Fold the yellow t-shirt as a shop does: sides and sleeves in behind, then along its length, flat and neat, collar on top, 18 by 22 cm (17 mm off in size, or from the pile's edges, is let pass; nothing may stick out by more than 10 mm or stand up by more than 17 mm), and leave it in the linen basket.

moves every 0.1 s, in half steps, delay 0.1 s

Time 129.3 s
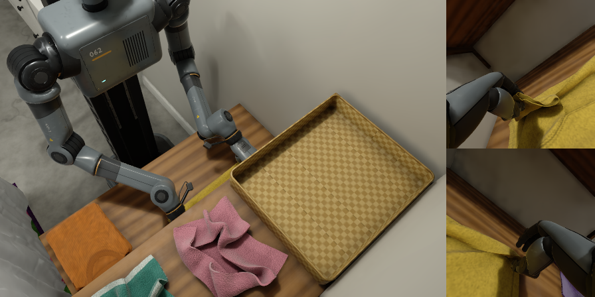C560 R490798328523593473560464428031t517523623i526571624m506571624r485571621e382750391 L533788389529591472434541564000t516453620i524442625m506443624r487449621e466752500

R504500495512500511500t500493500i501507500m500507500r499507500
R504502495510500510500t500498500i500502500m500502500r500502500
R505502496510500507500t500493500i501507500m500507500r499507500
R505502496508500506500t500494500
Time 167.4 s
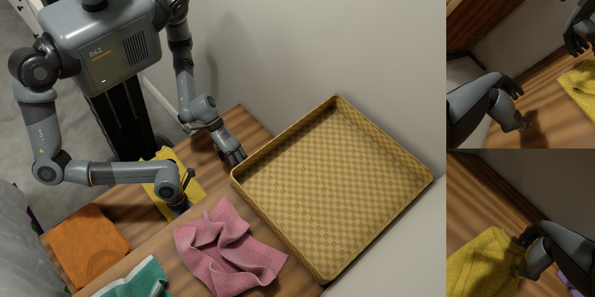C560 R482787342498600503568503427050t517513624i527580624m506580624r484580621e374740370 L511779393519594470436535569052t517487624i527419624m506419624r484419621e464748511

R462488515481496482500m500501500 L466504478491510496500i500499500m500499500
R467492515482496480500t500498500i500502500m500502500r500502500 L469506478491510496500i500499500m500498500r500498500
R470492518482496480500m500501500r500501500 L469506478492510494500i500499500m500499500
R472492519484496481500m500501500r500501500e443498531 L469504478492508494500t500501500i500498500m500499500
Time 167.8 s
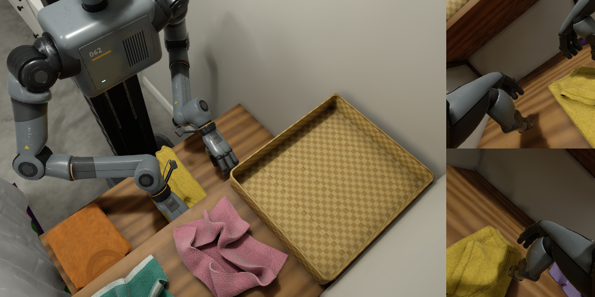C560 R475785345513599489570483431054t517512624i527582624m506582624r484582621e360741376 L504780388521590463443542571055t517489624i527418624m506417624r484417621e460749511

R473494517484498481500m500501500r500501500e448498531 L471504479491508496500i500499500
R473496517485498479500t500499500i500501500 L472504480491510496500t500501500i500499500m500499500r500499500
R476498517487496481500m500501500r500501500 L473506483492510494500e490500497
R477498518486496482500t500498500i500502500m500501500r500501500 L474506484492508494500t500501500i500499500m500499500r500499500e500500497
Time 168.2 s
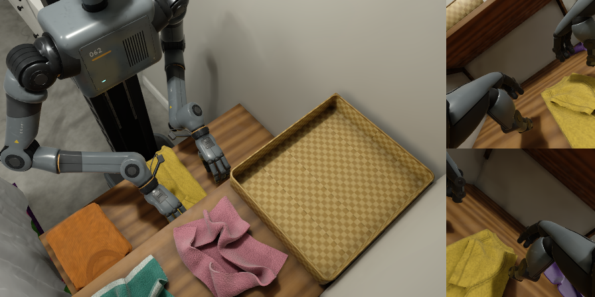C560 R470783348526594479568467435055t517511624i527582624m506583624r484583621e351741382 L498781384522587457449548571056t516490624i527417624m506417624r484417621e457749510

R478498516487498483500m500501500r500501500 L477504484492506497500m500499500e505502496
R481500516489498485500m500501500r500501500 L480502483492506497500t500501500i500499500m500499500r500499500e508502496
R482500514488498486500m500501500r500501500 L482502484494506495500e508502496
R482502514489498487500t500499500i500501500m500501500r500501500 L482504487495506496500t500501500i500499500m500499500e505502496
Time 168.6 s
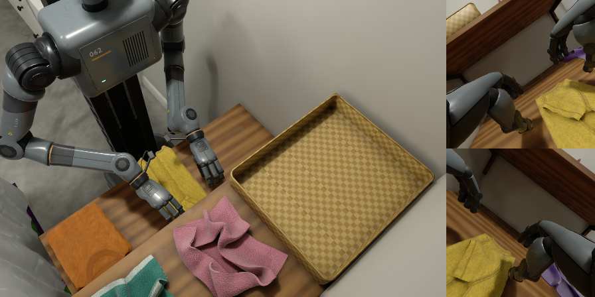C560 R465782352539587470564451441058t516509624i527584624m506584624r484584621e343741394 L492782380523584450455554571058t516490624i527416624m506416624r484416621e458749509

R485502514491500489500r500501500 L484502488495506496500e501502496
R489502512493498490500 L485502489495506496500
R494502508 L492502494
hold
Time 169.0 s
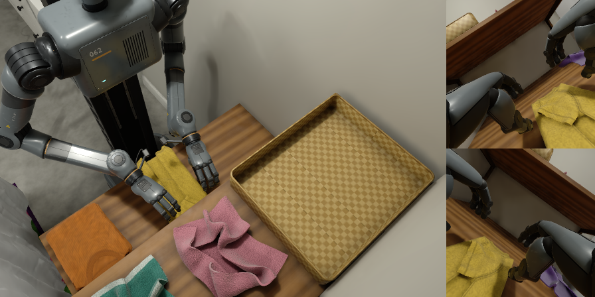C560 R463782355546582465561443445059t516509624i527585624m506585624r484585621e340741401 L489782377523581446460558571059t516491624i527415624m506415624r484415621e458750508

hold
hold
B497500500
B489500500
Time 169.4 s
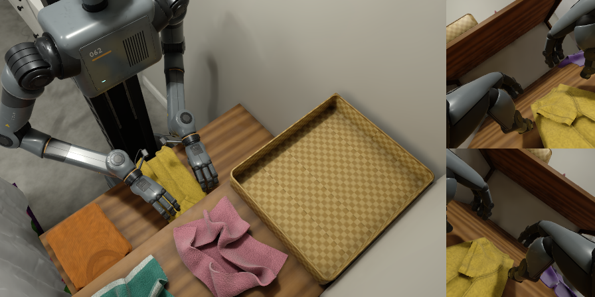C560 R463782355546582466561443445059t516509624i527585624m506585624r484585621e340741401 L489782377523581446460558571060t516491624i527415624m506415624r484415621e457750508

B477500500
B466500500
B455500500
B447500500
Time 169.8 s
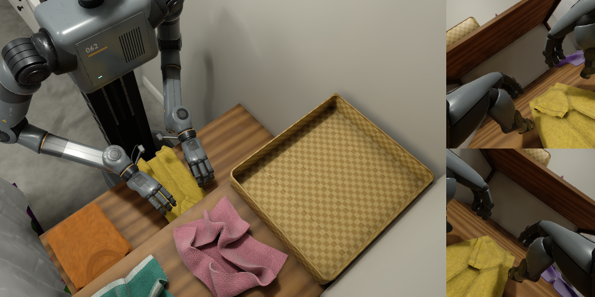C560 R456782363546582466561443445059t516509624i527585624m506585624r484585621e331741411 L482782385522581447460558571060t516491624i527415624m506415624r484415621e449750518

B440500500
B437500500
B434500500
B435500500
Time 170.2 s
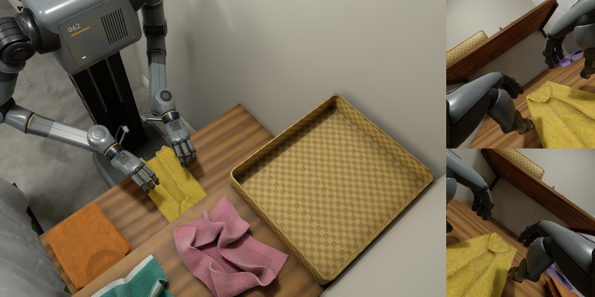C560 R439782383546582466561443445059t516509624i527585624m506585624r484585621e314741432 L465782406523581446460558571060t516491624i527415624m506415624r484415621e431750539

B438500499
B442500499
B450500500
B459500500
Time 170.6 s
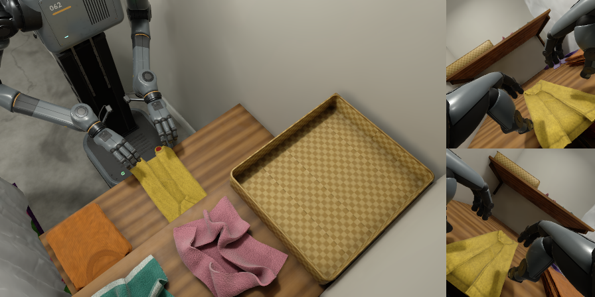C560 R422782404546582466561442445059t516509624i527585624m506585624r484585621e297741451 L448782426523581446460558571060t516491624i527415624m506415624r484415621e415750558

B470500500
B481500500
hold
L504502495
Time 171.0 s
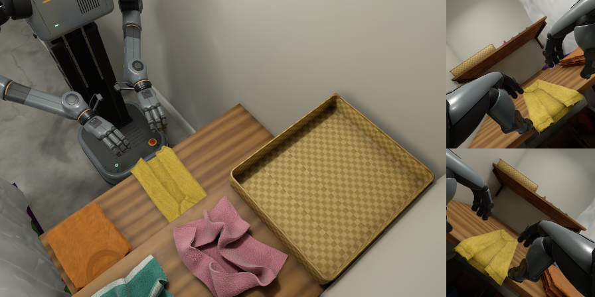C560 R414782413547581465560442445059t516509624i527585624m506585624r484585621e292741458 L440782435523581446460558571060t516491624i527415624m506415624r484415621e410750565

hold
hold
hold
Rm500501500
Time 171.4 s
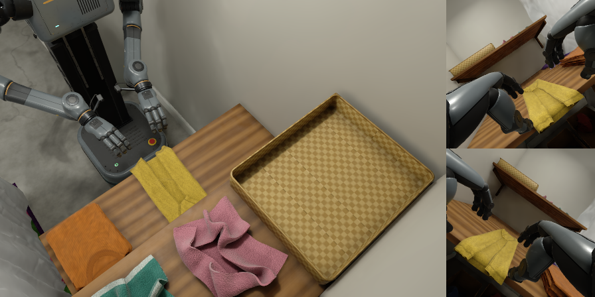C560 R415782412546582466561443445059t516509624i527585624m506585624r484585621e292741458 L441782434523581446460558571060t516491624i527415624m506415624r484415621e410750565

R501506498497500498500t500499500i500501500m500502500r500501500 L501506498497500498500t500501500i500499500m500499500r500499500e504500498
R505514496495500496500t500497500i500502500m500503500r500503500 L505514494495500496500t500503500i500497500m500497500r500497500e510502497
R506518495494500495500 L503518492494500495500e514504495
R506520495494500495500i500502500m500502500 L502520494494500495500e516504494
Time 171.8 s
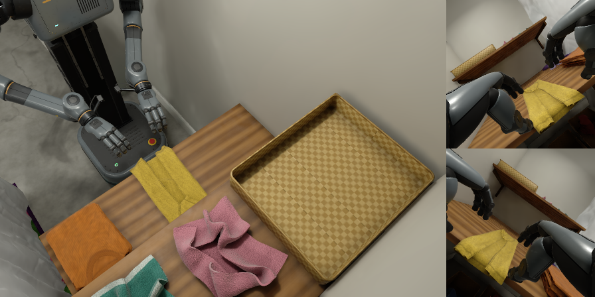C560 R415784412548580464560440446063t516507624i527586624m506587624r484587621e293742459 L441784433524579444461561569063t516493624i527414625m506413624r484414621e412750565

R505522496493500493500t500498500i500503500m500502500r500502500 L502522494494500495500t501503500i500498500m500498500r500498500
R505524496493500493500t501497500m500502500r500502500e511502488 L503524490492500494500i500498500m500498500r500497500
R506528495490500493500t501497500i500503500m500503500r500503500e511502481 L504526491491500491500t500504500i500497500m500497500r500497500
R507530493490500493500 L507528490490500493500
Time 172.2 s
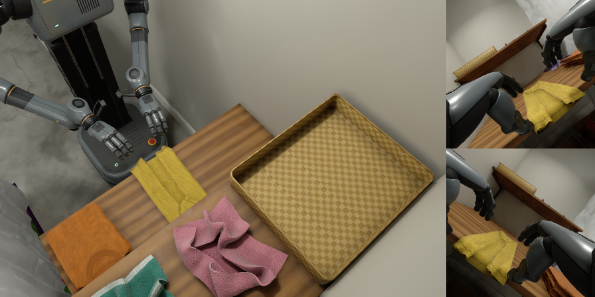C560 R417789410551575459556434450068t517505624i527589624m506589624r484589621e295743456 L442788431528575440464566566068t517495624i527411625m506411624r484411621e421750563

R506530495491500491500t500496500i500503500m500504500r500504500 L504530491490500493500t500504500i500496500m500496500r500497500
R506530495490500490500t500497500m500502500r500502500 L504530491489500492500t500502500
R505532494489500492500t500496500i500504500m500503500r500503500 L506530492489500492500t500503500i500497500m500497500r500496500
R507536493490500493500r500502500 L506532492491500491500t500503500i500498500m500497500
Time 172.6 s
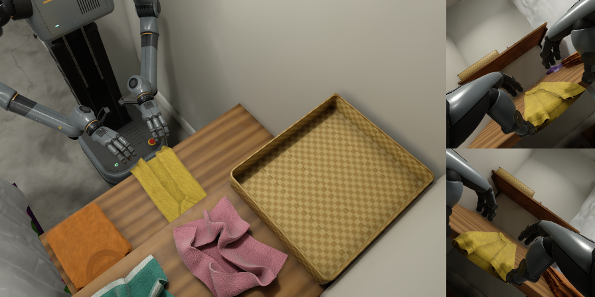C560 R418795409556568453551427455075t517501624i528592625m506592624r483592621e300743449 L443795429533568434469574560076t517499624i528407625m506407624r483408621e431750558

R507538493493500493500t500498500m500503500r500503500 L506536492493500493500i500498500r500497500
R506536495492500494500t500498500i500502500m500503500r500503500 L505536494494500495500t500502500i500498500m500498500r500498500
R505534494494500495500 L505534494494500495500
R505534494494500495500t500498500i500502500m500502500r500502500 L505532494495500494500t500501500i500498500m500498500r500498500
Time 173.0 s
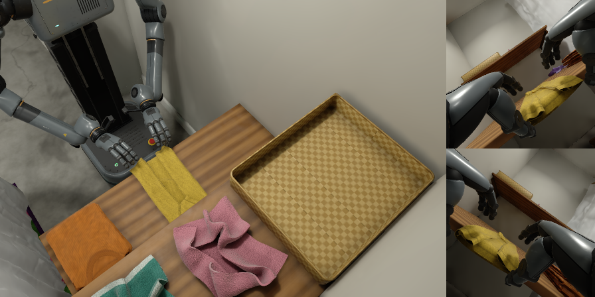C560 R420803407560562449548421460081t517498624i528595625m506596624r483596621e306745446 L444802428536562430472578556081t516502624i528405625m506404624r483404621e435751551

R507530493494500495500 L506528492495500494500r500499500
R509524491495500496500 L507522490495500496500m500499500
R508516489497500498500 L511516488497500498500
R512512487 L512512487
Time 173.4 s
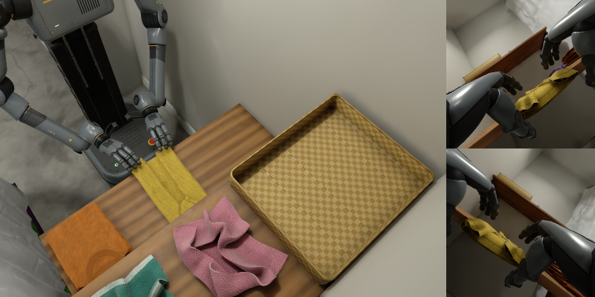C560 R421809405562558446545418464084t517496624i528597625m506597624r483597621e313747444 L445808426538558427476582552084t516503624i528403625m506403624r483403621e437751545

R513510485 L513508485
R514506483 L512508484
R513506485 L513506485
R512504487 L512504487
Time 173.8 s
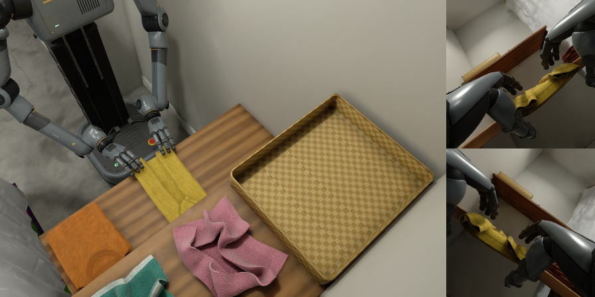C560 R424810402562557446545418464084t517496624i528597625m506597624r483597621e316747443 L448809423538557427476582552084t516503624i528403625m506403624r483403621e437751541

R506502492
hold
hold
hold
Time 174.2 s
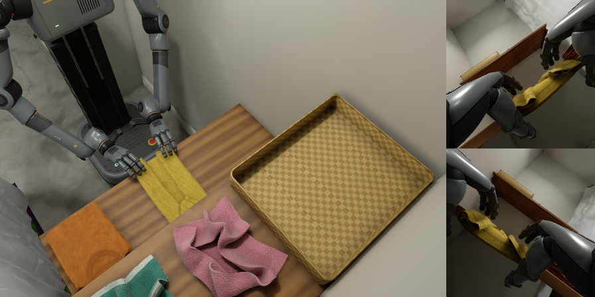C560 R425811401562557446545418464084t517496624i528597625m506597624r483597621e318747442 L450810421538557427476582552084t516503624i528403625m506403624r483403621e438751539

R506500492 L506506492
R512500484 L514510483
R517498480 L518508478
R516498482 L518506478
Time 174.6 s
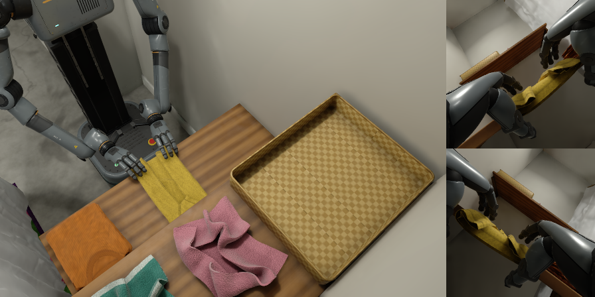C560 R426811399562557446545418464084t517496624i528597625m506597624r483597621e320747441 L451811419538557427476582552084t516503624i528403625m506403624r483403621e438750536

R513496485 L514502481
R512496487t500501500m500499500 L512500484
R509496491 L511498488
R504496495t500503500i500497500m500497500r500498500 L506498495i500501500r500502500
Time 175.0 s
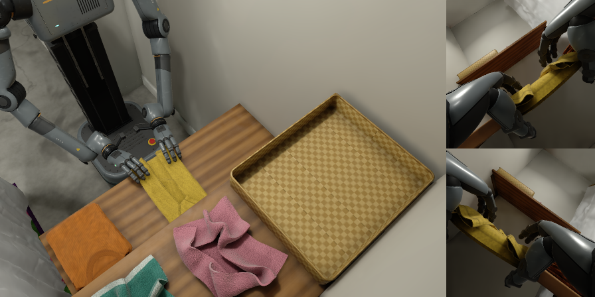C560 R430810395562557446544418464083t517497624i528597625m506597624r483597621e323747439 L455812415538557427476582552084t516503624i528403625m506403624r483403621e440749530

R496494502t500504500m500498500r501493500 L498496503t500499500m500501500r500501500
R491494509t500512501i499492501m500496500 L493494510t500498500i500503500m500503500r500502500
R489494512t500503500i500497500r500497500 L489494515t501493501i500504501r500505500
R489494512t500509500i500494500m500496500r500496500 L489494515t501480501i499511501m500506500r501506500e489504522
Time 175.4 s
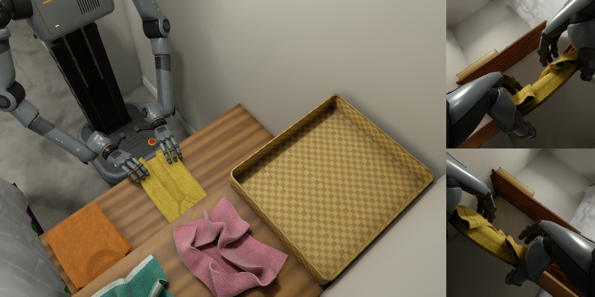C560 R429809396562557446545418464072t517504624i528591625m506593624r483591621e321747440 L454811416538557427476582552080t517502624i528405625m506405624r483405621e440750533

R489494512t500498499i500500499m500498500r500498500 L491494513t502465498i499519500m500510500
R490494510t500503500i500497500m500498500r500495500 L489494512t502461494i498522499m500513499r500504500
R493494507t501515499i499490500m500493500r501494500 L492492511t502469490i498521496m500516498r501507500
R494492505t501524498i499486500m500491500 L494486508t502475491i499518496m500516498r501509500
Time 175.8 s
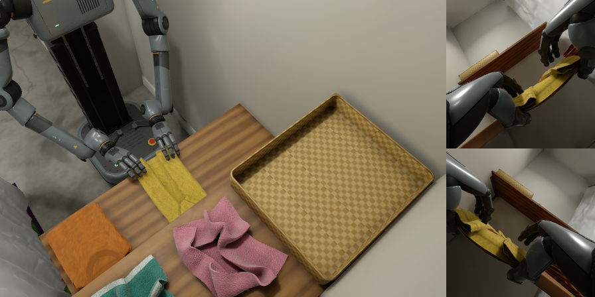C560 R427808398562557446545418464066t517507624i527588625m506590624r484587621e318746441 L452810418538558428476582552039t518475624i526423625m506417624r484411621e438750537

R495490506t500498500i500499500m500499500r500499500 L491482509t501485495i499512498m500508500r501506500
R496488505i500501500m500497500r500498500e493502507 L489478512t500497499i500503500m500501501r500505500
R498488503t499494500m500497500 L491476513t499510500i501492501m500493501r500499500
R496490505t499502500i500497500m500497500r500497500 L497478508t499504500i500495501m500498501r500505500
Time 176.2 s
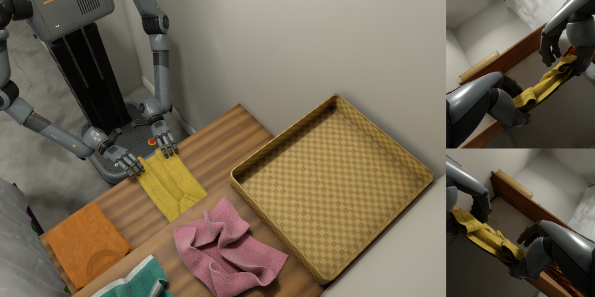C560 R426806399562558446545418464056t517510624i527582625m506584624r484583621e316746442 L451808420538557427476582552035t517478623i526429624m506425624r484420621e438751540

R497492500t500504500m500496500r500497500 L500490503t499509500i501494500m500497500r500501500
R498496499t500508500i500495500r501493500 L500494500t500503500
Rt500501500i500499500m500498500r500498500 L500496500m500499500
Rt500506499i500496500m500498500r500496500
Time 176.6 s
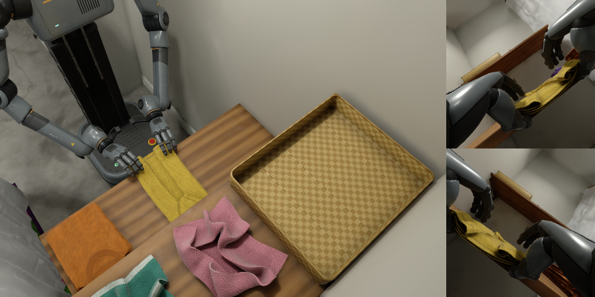C560 R426805399562557446545418464047t517516624i526578625m506580624r485578621e314746442 L450805421538557427476582552048t517486623i526421625m506421624r485421621e438751542

Rt500498500i500501500m500499500r500502500
hold
Rt500497500
hold
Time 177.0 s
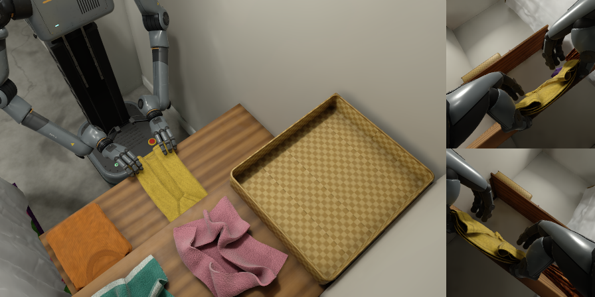C560 R425805399562557446545418464047t517515624i526578625m506579624r485579621e314746442 L450805421538557427476582552048t517486624i526421624m506421624r485421621e438751542

Rt500503500i500497500m500497500r500497500 L499500502t500497500i500503500m500502500r500503500
R499498502i500498500m500499500r501494500 Lt500496500i500502500m500501500r501506500
R498498503t500509499i500495499m500498499 L499498504t501491499i500504500m500502500
R496500502t500504500i500496500m500496500 Lt500497500i500504500m500504500r500503500
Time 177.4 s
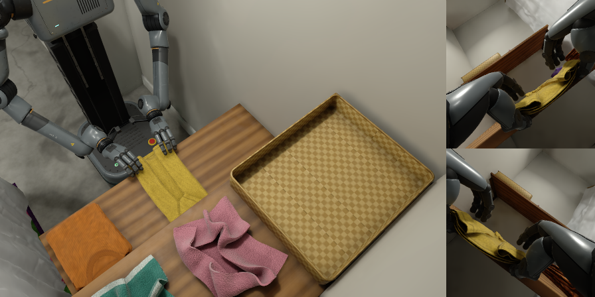C560 R425805400562557446545418464043t517517624i526576625m506577624r485575621e314746442 L450805421538557427476582552044t517483624i526423624m506422624r485424621e438751543

R498500503t500503500i500498500m500499500r500496500 L498498503t500496500i500503500m500502500r500503500
R498498503t501507499i500495500m500497500r500496500 Lt500501500m500501500
R498498503t500503500i500496500m500497500r500495500 L499498502t500497500i500504500m500505500r500505500
R496498502t500503500i500495500m500496500 L500498503t500497500m500505500
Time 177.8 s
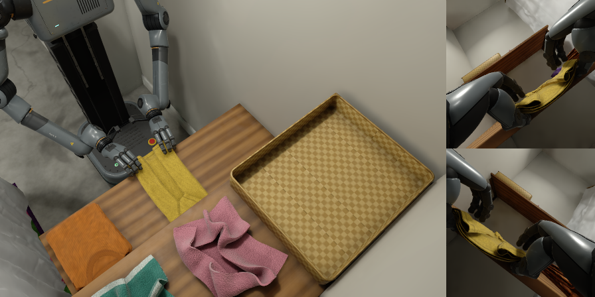C560 R425804400562557446545418464032t517524623i526571624m506574624r485570621e313746442 L450805422538557427476582552037t517479623i526426624m506425624r485428621e438751543

R498498503t499502500i500496500m500496500r500496500 L499498504i500504500r500505500
R498498503t500503500i500496500m500496500 Lt500497500i500504500m500505500
Ri500496500m500496500r500495500 L498498503t500497500i500504500r500505500
R497500500t500503500i500496500m500496500 Lt500496500i500504500m500505500
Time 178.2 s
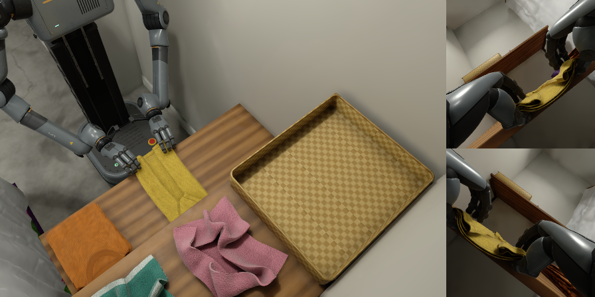C560 R424804401562557446545418464025t517527623i525566625m506569624r486566621e313746443 L450804422538557427476582552028t517476623i525432624m506431624r486433621e438751544

R496498502t500503500i500496500m500496500r500495500 L500498503i500504500m500505500r500505500
Ri500496500m500496500 L500498503t500496500i500504500m500505500
R498498503t500503500i500495500m500496500r500495500 L499498504t500494500i500504500m500505500r500505500
Rt500503500m500496500 L498498503t500496500i500504500m500505500
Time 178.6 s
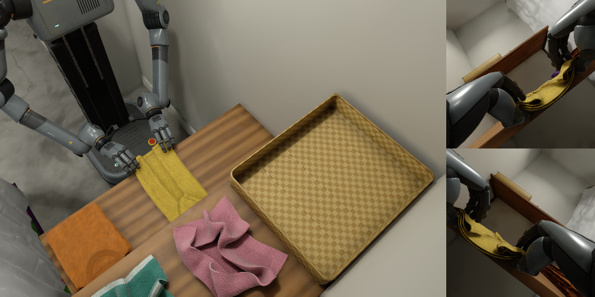C560 R424804401562557446545418464017t517529623i525561625m506564624r486561621e312746443 L450804423538557427476582552018t517472623i525437624m506437624r486439621e438751545

R499498502t500503500i500495500m500496500r500495500 L498498503t500496500i500504500m500505500r500505500
R499498502t500504500i500495500m500496500r501494500 L499498502t500496500i500504500m500505500r501506500
R496498502i500495500m500496500r501494500 L499498502i500505500m500505500r501506500
Rt500504500i499495500m500496500r501494499 Lt500496500i500505500m500505500r501506500
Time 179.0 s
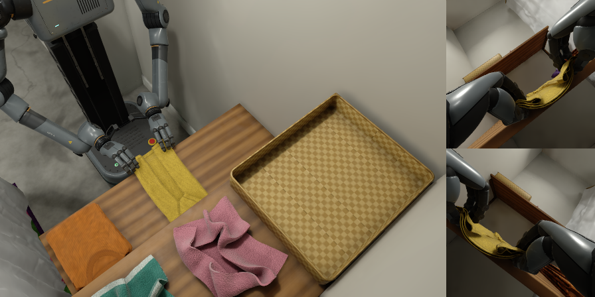C560 R423804401562557446545418464008t517533623i524556625m506560624r487554621e311746443 L449804423538557427476582552008t517466623i525441625m506443625r487445621e438751546

Rt500504500i499494500m500496500r501494499 Lt500496500i500505500m500505500r501506500
Rt500504500i499494499m500496500 Lt500495500i500505500m500505500
Rt500505500m500495500 Lt500494500i499506500m500506500
Rt500506499i500495498m500495500 Li499507499m500506499
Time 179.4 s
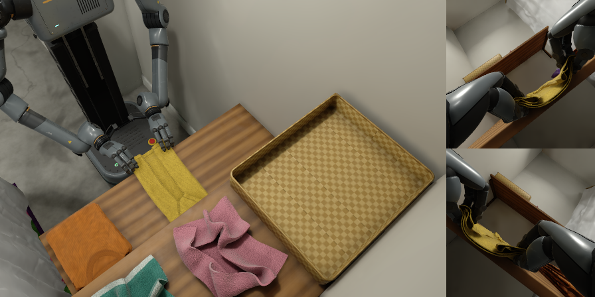C560 R423803402562557446545418464003t517535624i524552625m506555624r487548621e311745443 L449803424538557427476582552003t517465624i524445625m506447625r487451622e438751546

Rt500503499i500497499m500495500 Lt500492498i500506498m500504498
Rm500495500 Lt501482494i499511496m500507496
Rt501509497i500494498m500499499 Lt502475491i499514495m500509496
Rt502517495i499490497m500498498 Lt503472490i499514495m500510496
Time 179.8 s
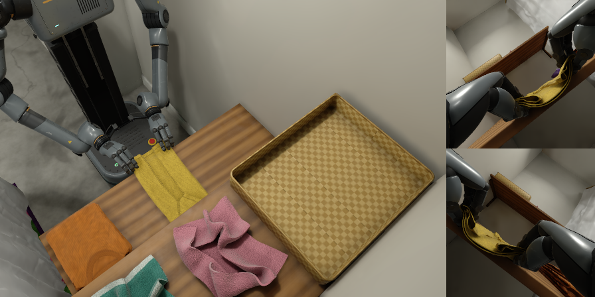C560 R423804402562557446545418464000t516534624i524552625m506550625r487547620e311745443 L449803423538557427476582552001t517466625i524449625m506449626r487452621e438751546

Rt503524492i499487495m500496497
Lm500509495
Rt503522492i499486494 Li499514494m500509495
Ri499485494 Lt503472490
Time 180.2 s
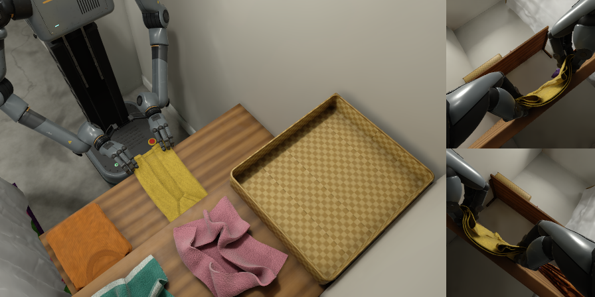C560 R423804402562557446545418464000t516538624i524553626m506551625r487547620e311745443 L449803423538557427476582552001t517466625i524448625m506449626r487452621e438751546

hold
hold
hold
R498490503502500501500 L498490503
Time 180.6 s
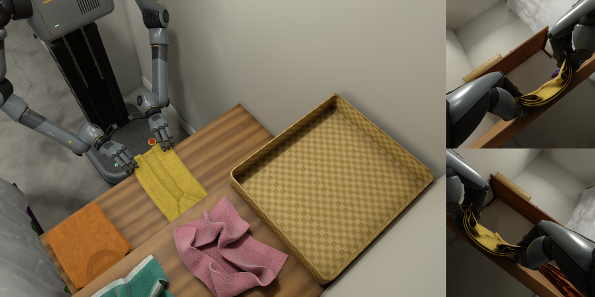C560 R423804402562557446545418464000t516538624i524553626m506551625r487547620e311745443 L449803423538557427476582552000t517465625i524447626m506449627r487452621e438751546

R495482506 L495482506502500501500
R493476510503500502500 L493476510502500504500
R493472510503500502500 L492474511502500504500
R490470510503500502500 L492470511503500502500
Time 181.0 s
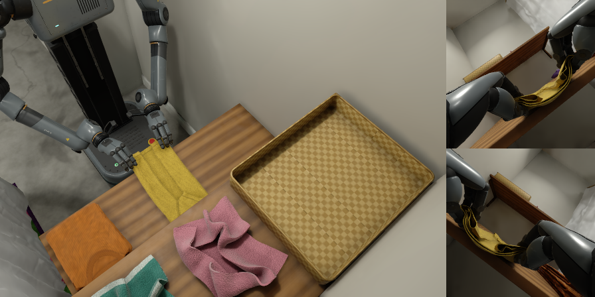C560 R422799403561560448546420462000t516538624i524553626m506551625r487547620e306744444 L448799425537559428474581553000t517465625i524447626m506449627r487452621e437750551

R490466510503500502500 L489466512505500504500
R489464512506500505500 L489464512506500505500
R489460512510500507500 L489462515510500507500
R488460513510500510500 L488460513510500510500
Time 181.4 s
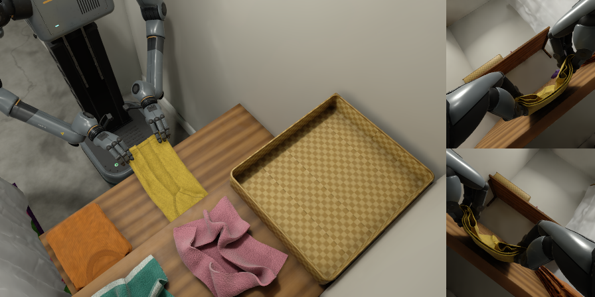C560 R419791406558565451549424458000t516538624i524553626m506551625r487547620e300742447 L446791428535565432471576558000t517465625i524447626m506449627r487452621e433750558

R488458513509500509500e471496541 L487458515510500510500e448500534
R487458515510500507500e473498547 L487460515509500509500e435500529
R487460515511500508500e478500548 L487460515509500509500e424500524
R487460515511500508500e482500549 L485460514510500507500e417498516
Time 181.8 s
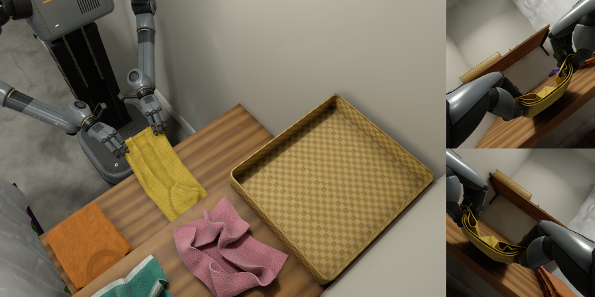C560 R416783409554572456554431452000t516538624i524553626m506551625r487547620e293742457 L443783431530572437466569563000t517465625i524447626m506449627r487452621e419750564

R488462513509500509500e486500547 L487462515510500507500e425494512
R488464513507500507500 L488464516508500506500e450492511
R488466513507502507500 L488466513508500506500e479494512
R491470513506502505500 L489472512508500506500
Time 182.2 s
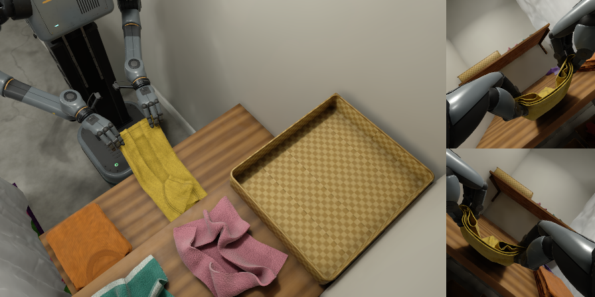C560 R414775413550578461558437448000t516538624i524553626m506551625r487547620e291741465 L440775435526577442462563567000t517465625i524447626m506449627r487452621e408749567

R491476513506500505500 L489476512506500505500
R492478511505500506500 L490478510506500505500
R493482510504500505500 L491480509505500504500
R496490505503500502500 L495488504503500502500
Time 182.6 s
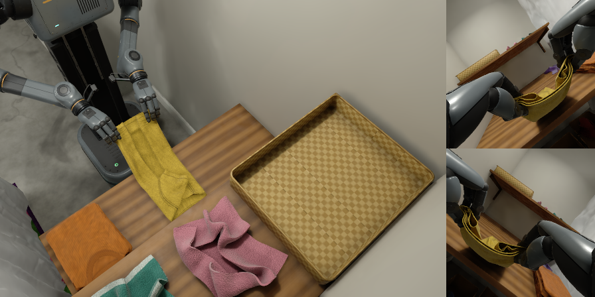C560 R412770415547581465560441445000t516538624i524553626m506551625r487547620e288739464 L438770437523581446460559570000t517465625i524447626m506449627r487452621e410748569

L499496502
hold
hold
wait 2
R499498502
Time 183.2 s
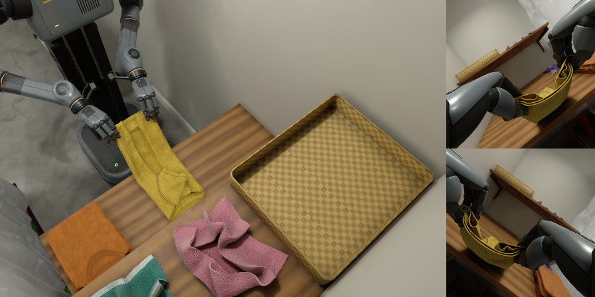C560 R412770415546581465560442445000t516538624i524553626m506551625r487547620e288739463 L438770437522581446459558571000t517465625i524447626m506449627r487452621e410748569

R496494505502500501500 L496496505502500501500
R491490509 L491490509
R488486513502500504500 L488484513503502502500
R486482517504500505500 L487480515505500504500
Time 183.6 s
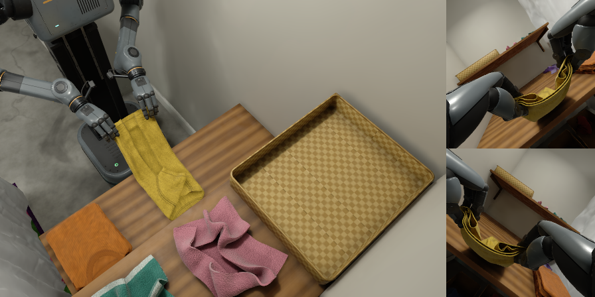C560 R410768417545582466561444444000t516538624i524553626m506551625r487547620e286738463 L436768439521582447459557572000t517465625i524447626m506449627r487452621e411747571

R487480518505500504500 L486480517505500504500
R486480517505500504500 L484480518505500504500
R486480517505500504500 L484480518505500504500
R487482518505500504500 L486482517505500504500
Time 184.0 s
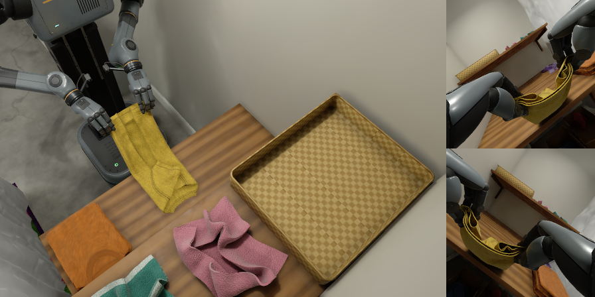C560 R407764421543585469562447442000t516538624i524553626m506551625r487547620e282735462 L433764443519585450457553573000t517465625i524447626m506449627r487452621e411746574

R488484516 L488484513503500502500
R490486510500500503500 L492486511
R494492505500500503500 L495492506502500501500
R499498502502500501500
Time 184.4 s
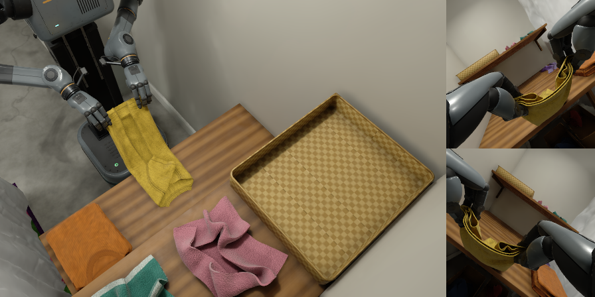C560 R405761423541586470563449442000t516538624i524552626m506551625r487547620e280733462 L431761446518586452457551574000t517465625i524447626m506449627r487452621e410745575

hold
hold
hold
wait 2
R507496490502500501500 L509498491503500502500
